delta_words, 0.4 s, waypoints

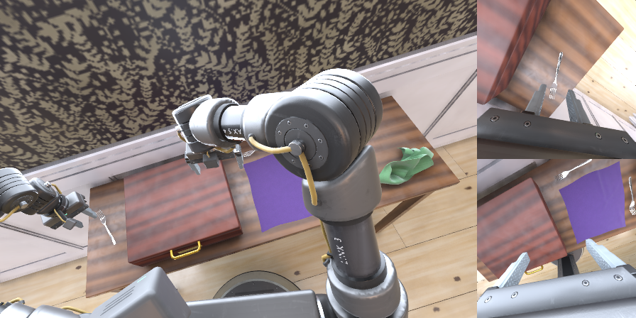R -145 615 332, 0 100 0, 100 0 8, 110. L -617 755 246, 0 100 0, -80 0 -59, 40. Base. Camera 883, -13 86 49, 99 15 0

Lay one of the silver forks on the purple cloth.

R right 0 L down 78 near 1 tipaway 0
